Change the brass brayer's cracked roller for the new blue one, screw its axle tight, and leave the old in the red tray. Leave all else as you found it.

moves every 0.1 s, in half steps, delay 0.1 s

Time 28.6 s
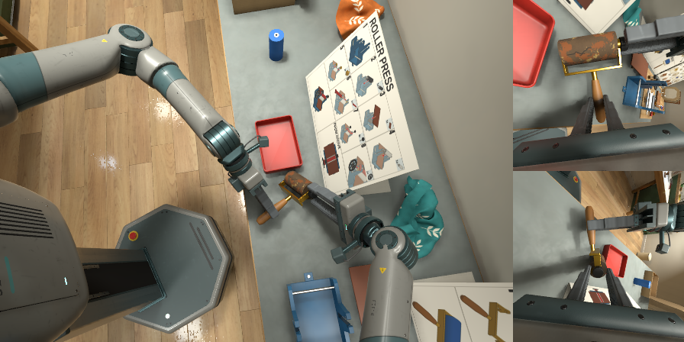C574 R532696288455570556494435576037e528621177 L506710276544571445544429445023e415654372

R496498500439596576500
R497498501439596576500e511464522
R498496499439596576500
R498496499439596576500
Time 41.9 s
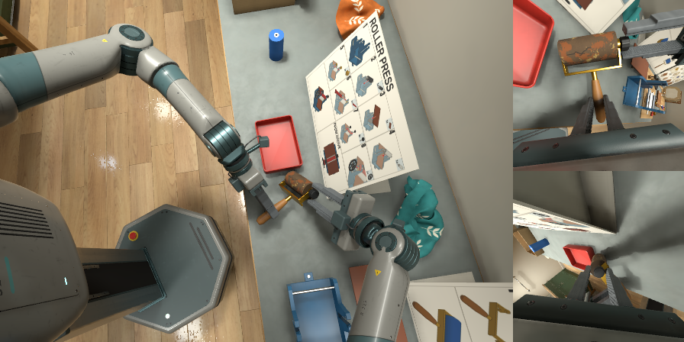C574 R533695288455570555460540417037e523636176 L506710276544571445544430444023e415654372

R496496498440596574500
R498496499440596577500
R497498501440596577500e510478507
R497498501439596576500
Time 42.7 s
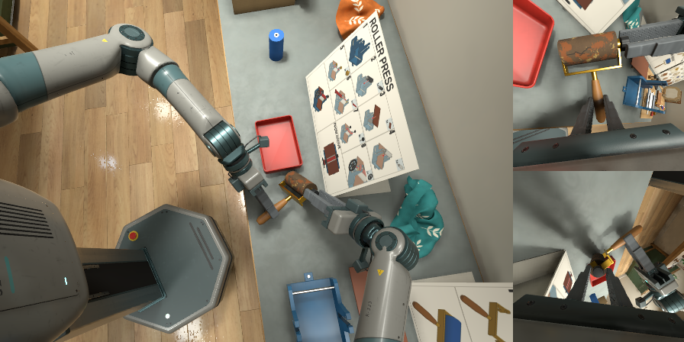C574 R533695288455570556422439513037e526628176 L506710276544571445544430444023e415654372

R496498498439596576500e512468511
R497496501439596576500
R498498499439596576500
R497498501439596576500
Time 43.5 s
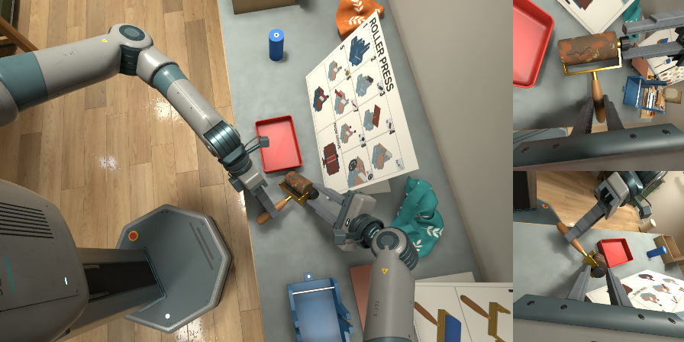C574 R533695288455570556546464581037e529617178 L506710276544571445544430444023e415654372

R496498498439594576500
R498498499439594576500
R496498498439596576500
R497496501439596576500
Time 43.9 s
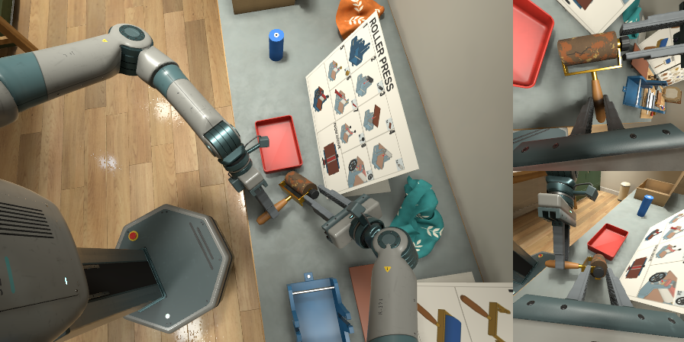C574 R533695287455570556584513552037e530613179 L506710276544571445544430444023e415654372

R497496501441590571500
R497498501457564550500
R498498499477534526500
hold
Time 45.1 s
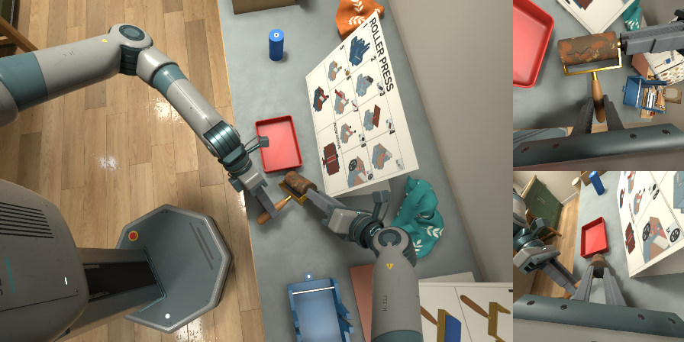C574 R533695288455570556583555498024e531606182 L506710276544571445544430444023e415654372

R497498501540438451500
R496498498554416434500 L497498501499500497500
R496498498558408427500
R498498499561406424500
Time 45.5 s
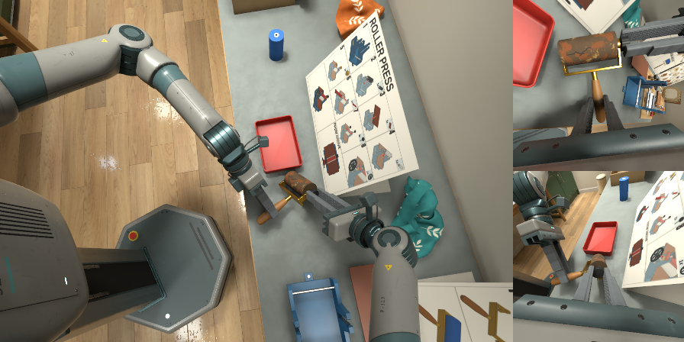C574 R533695287455570556587521544024e530612180 L506710276544571445544429445023e415654372

R497498501561404424500e493536496 L497496501
R498498499561404424500
R498496499561404424500
R498498499561404424500
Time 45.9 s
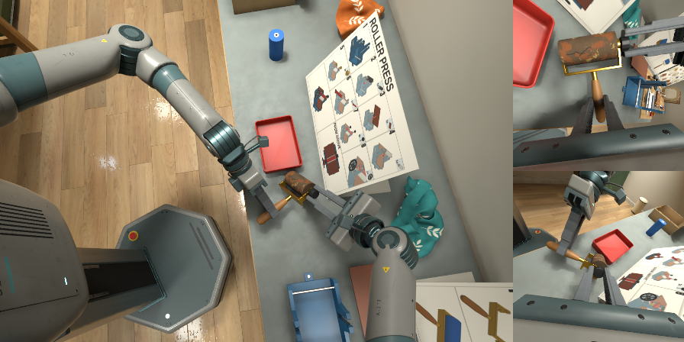C574 R533695287455570555546465582024e529617178 L506710276544570445544429445023e415654372

R498496499561404424500
R498498499561406424500
R497496501561406424500
R497496501561404424500
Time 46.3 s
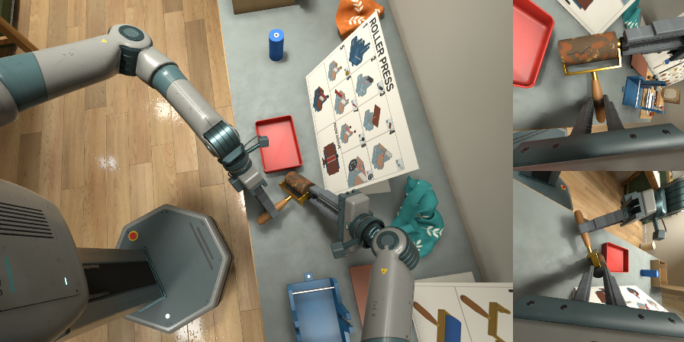C574 R533695287455570555486433573024e528622177 L506710276545570445544429445023e415654372

R497496501562404422500
R497498501562404422500
R497498501561404424500
R497496501561404424500
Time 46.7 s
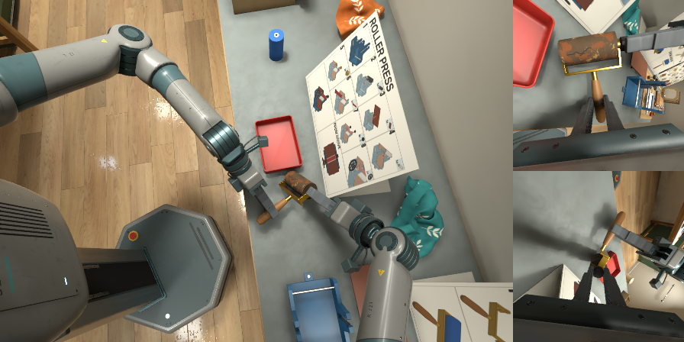C574 R533695287455570555422439514024e526628175 L506710276545570445544429445023e415654372

R497496501561404424500e493524505
R497496501561404424500
R497496501561404424500
R497498501561404424500
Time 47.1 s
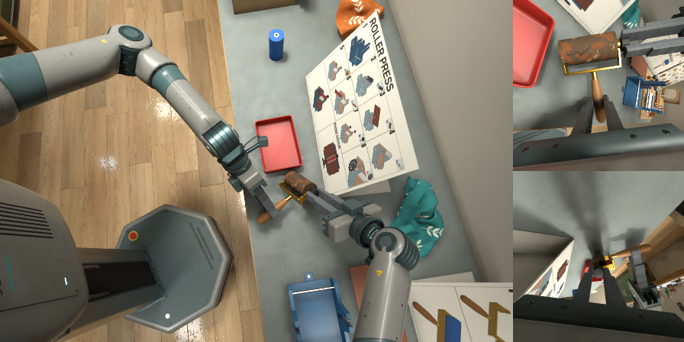C574 R533695287455571555412478458024e525631175 L506710276545570445544429445023e414654372

R497496501561404424500
R497498501561404424500
R497496501561404424500
R496498500560404426500
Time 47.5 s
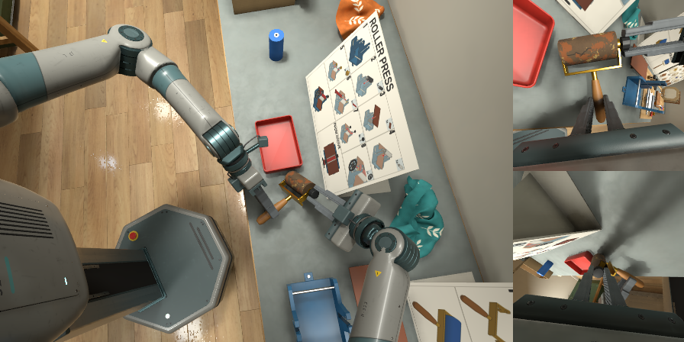C574 R533695287456570555459539418024e523636175 L506710276545570445544429445023e415654372

R498496499559408429500
R499494497541434449500
R501490494
R501490494507488490500
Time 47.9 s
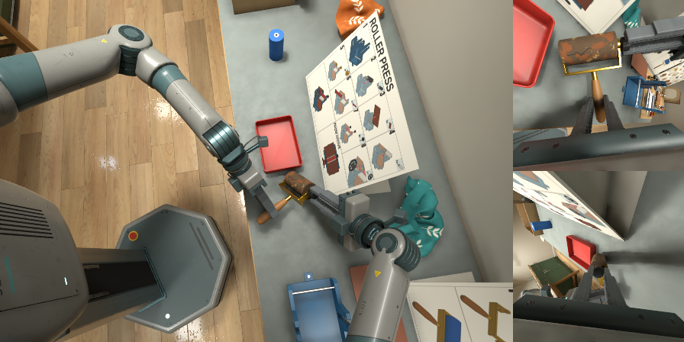C574 R533695287455570555511565425024e522639176 L506710276545570445544429445023e415654372

hold
R498494499
hold
hold
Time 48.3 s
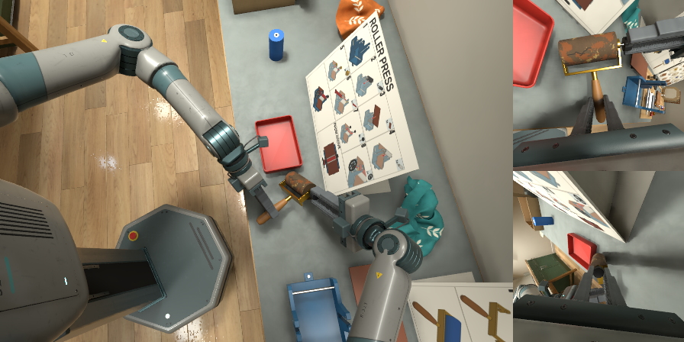C574 R533694286455570555512566426024e522639175 L506710276545570445544429445023e415654372

R497496501502500501518
hold
hold
hold
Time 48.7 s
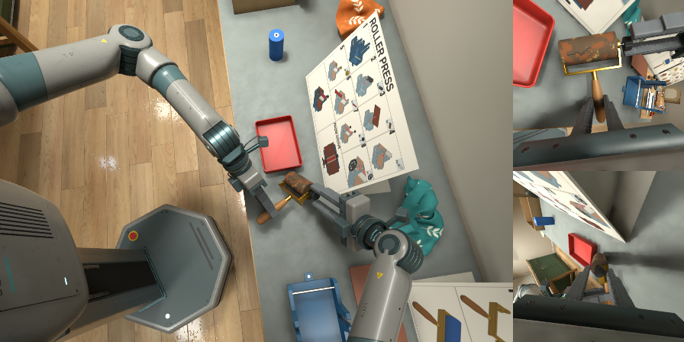C574 R533694287455570555512566426042e522639175 L506710276544571445544429445023e415654372

R501492494495508504500e506488501
R509480484487520516500
R519472474480532524500 L498498499504500502500
R525476466475538530500 L500498496509500505500
R526496464474540531500 L504502493517500511500e546482482
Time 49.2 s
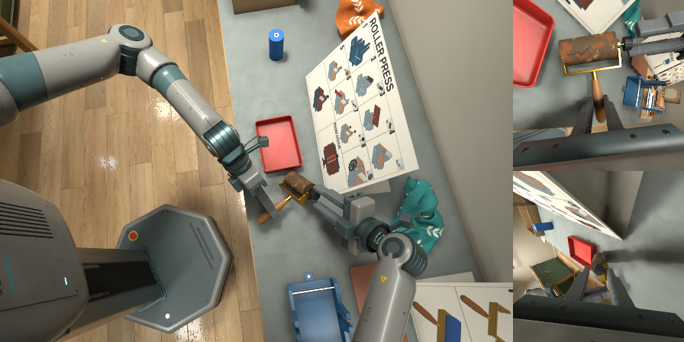C574 R535692285455570556501562422042e522636173 L506710276544571445544429445023e415654372

R522516468474540531500 L506506489524500515500e564474473
R518532471474540531500 L507508490531500519500e579468463
R517542473474542531500 L506512489534500521500e587464452
R516544475474542531500 L506514489537498524500
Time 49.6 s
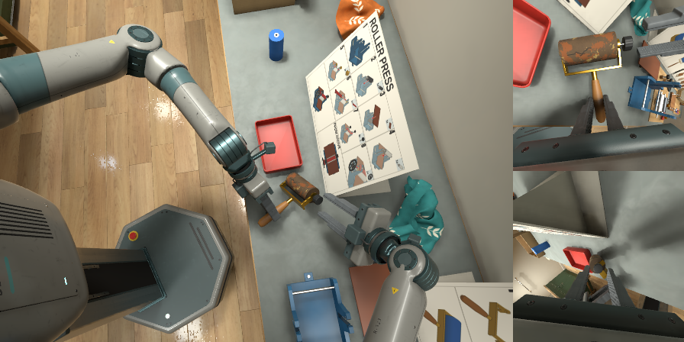C574 R539693279455570555471547417042e523634171 L507711275537581454550441437023e424650368

R516544475474542531500 L506516489540498526500
R517544477474540531500 L505518491540498526500
R517544477474540531500 L506518494540500526500
R514544478475540530500 L503520495539500525500
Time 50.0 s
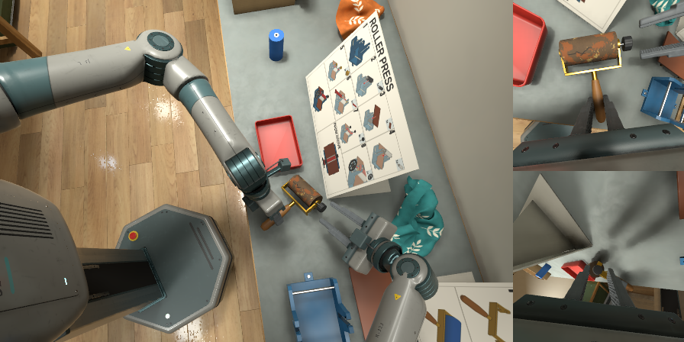C574 R543702274455570555441523423042e522636171 L508715272521595476559468426023e444643354

R514542478473540529500 L503518495535500523500
R509532482478534524500 L502516496531500519500
R506518489 L501512498525500516500
L498508499517500511500e531486451
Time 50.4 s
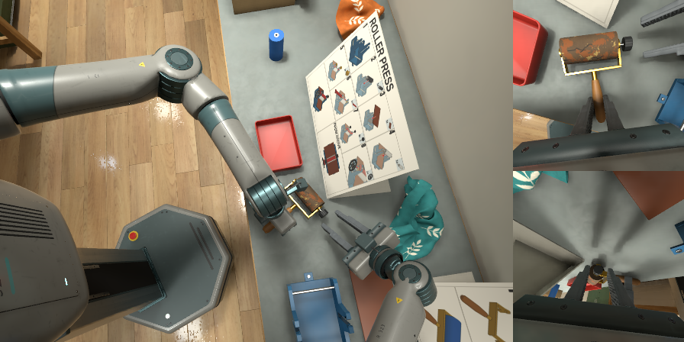C574 R546709271456571555423502436042e521638172 L509719272507600496562492422023e454639340

L497502501509500505500
hold
hold
L497500501
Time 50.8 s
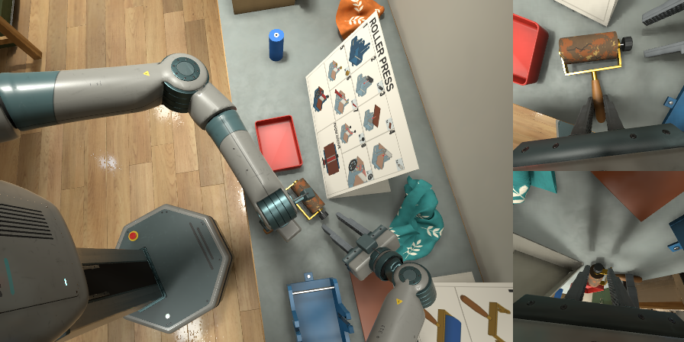C574 R546710270456571555422500437042e521638172 L509720271503600501563499422023e456638337

hold
L497496501501500498500
hold
hold
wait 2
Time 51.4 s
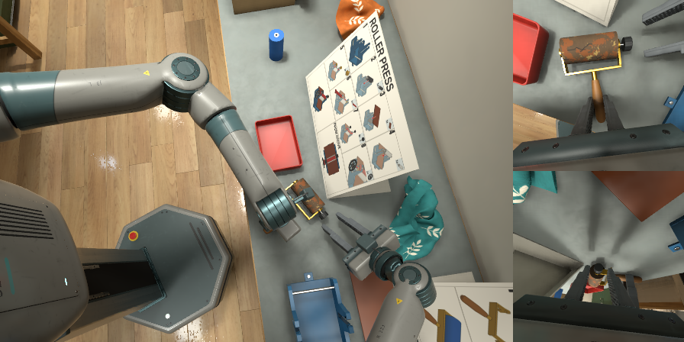C574 R546710270456571555422500437042e521638172 L509720272503600501563499422023e456638338

hold
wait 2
L497496501501500498528
L497498501500500500500
hold
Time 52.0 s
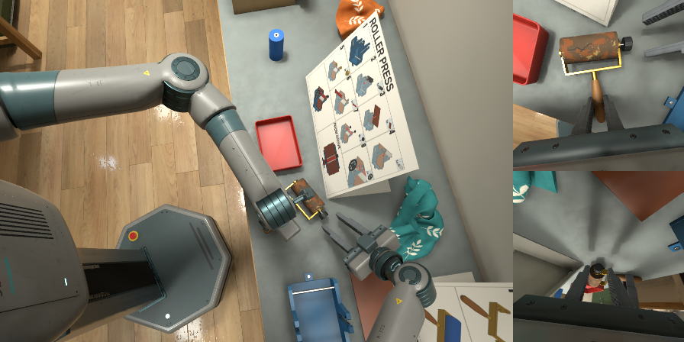C574 R546710270456571555422500437042e521638172 L509720272504600501563499422044e456638338

hold
hold
L497482501
L497456501
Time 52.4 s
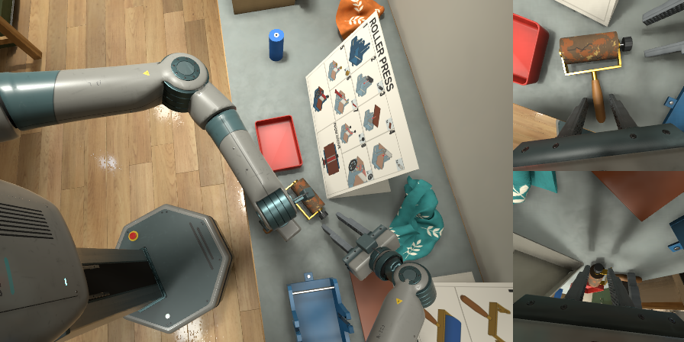C574 R546710270456571555422500437042e521638172 L509719272503600501563499422051e456638338

L502430505497490501500
L508416511492474502500
L515430522485456503500
L521458529480440503500e480502537
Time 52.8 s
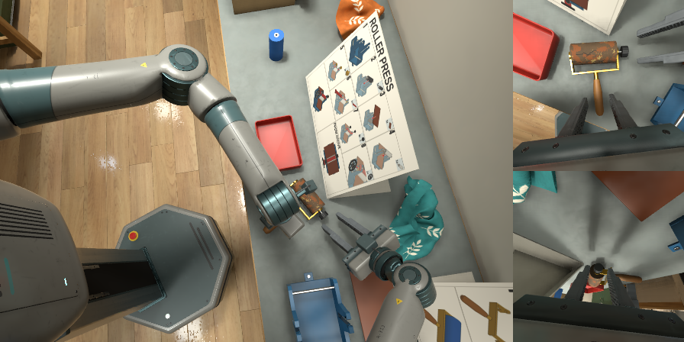C574 R546710270456571555422500437042e521638172 L510709272503600499569497428051e456634340

L524484536476430503500e473516538
L527496535476424503500e468524538
L528500536473424504500e465530536
L530500537474424502500
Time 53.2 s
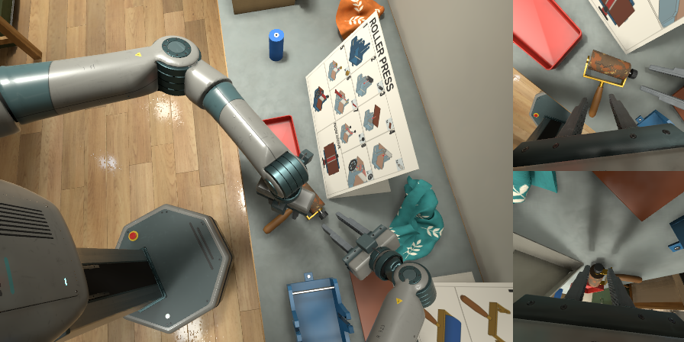C574 R546710270456571555422500437042e521638172 L515706278504599487592491462051e452635346

L530498537474424502500
L531498539474424502500
L531498539474424502500
L531498539474424502500
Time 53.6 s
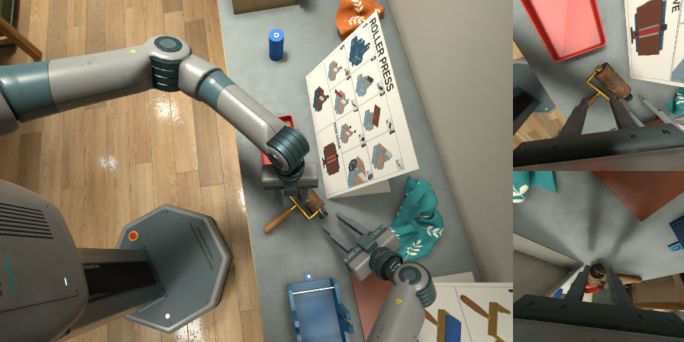C574 R546710270456571555422500437042e521638172 L520706284511596475599491507051e446641352

L529498538476426503500e465528522
L528498533477432501500
L524498531481444501500
L519498524486456501500
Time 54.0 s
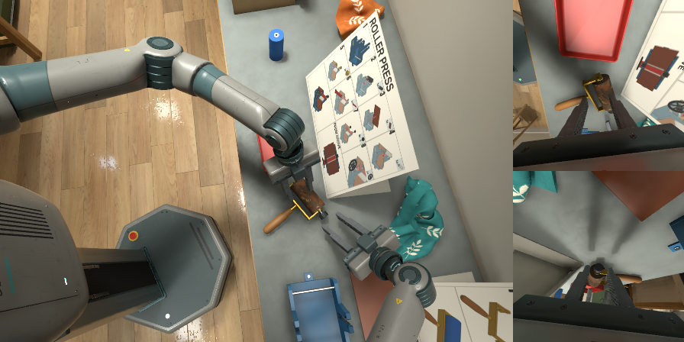C574 R546710270456571555422500437042e521638172 L526706291522592468586497551051e438647357

L511498517490470501500
hold
L501498503498494499500
hold
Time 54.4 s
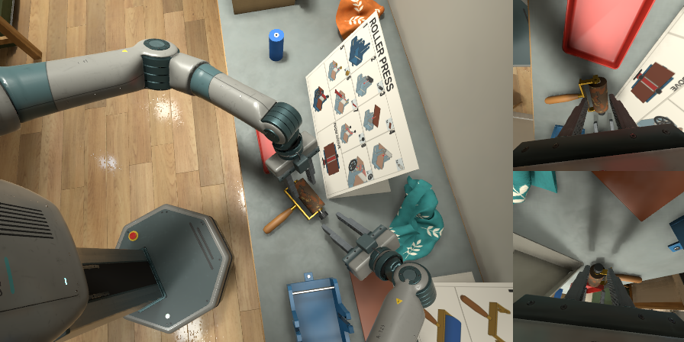C574 R546710270456571555422500437042e521638172 L528706293526591467578500562051e436649358

L497498501
hold
R496500503 L498502499
R491510509 L502514492
R484522517 L509530484
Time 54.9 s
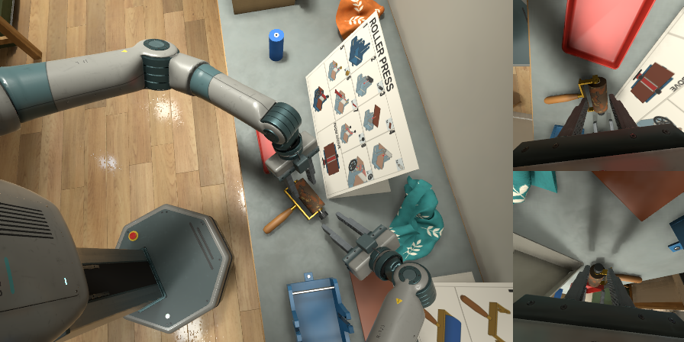C574 R546710271456571555422500437042e521638172 L528706293526591467578500562051e436649357

R480528521 L510540481
R480528521 L512542482
R482524520 L510540485
R483520518 L508536486
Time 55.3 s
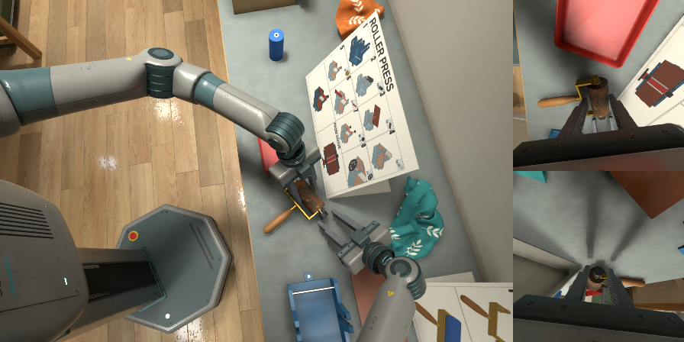C574 R543715274456571555422500437042e520641175 L531713290526591467578500562051e438653353

R489512512 L503524490
hold
hold
R497498501500500500460 L497498501500500500460
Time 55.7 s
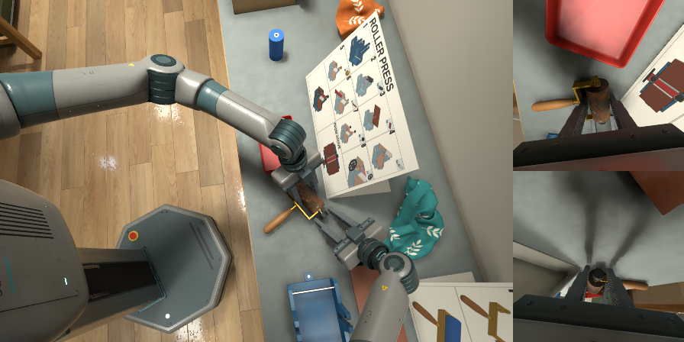C574 R542717276456571555422500437042e520642176 L531717289526591467578500562051e438654351

R497498501500500500460 L497498501500500500460
R497498501500500500460 L497498501500500500490
L497498501500500500490
L497498501500500500490
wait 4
R507498488
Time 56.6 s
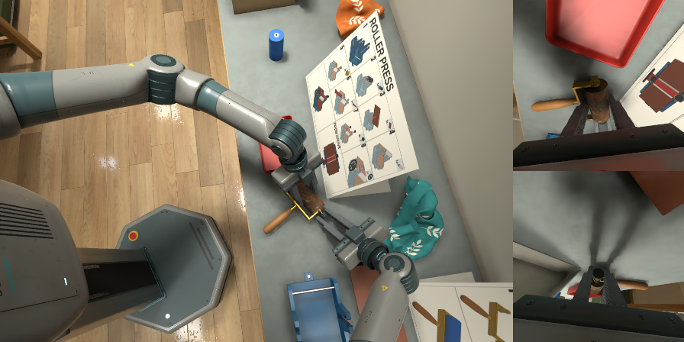C574 R542717276456571555422500437024e520642176 L531717289526591467578500562047e438654350

R519498474
R534496454
R541498445
R547498439
